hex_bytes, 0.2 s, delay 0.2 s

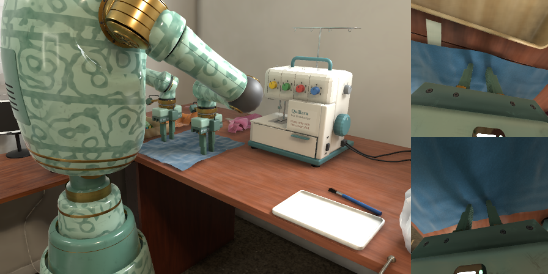R 9 402 1101, 2 100 -1, 67 -1 74, 30. L -144 402 1239, -1 100 0, 66 0 75, 29. Base. Camera 416, 0 31 95, 100 0 0

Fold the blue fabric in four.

8017FA7FA80D8067F9B9B7FE7FD819800800800BBE800800800
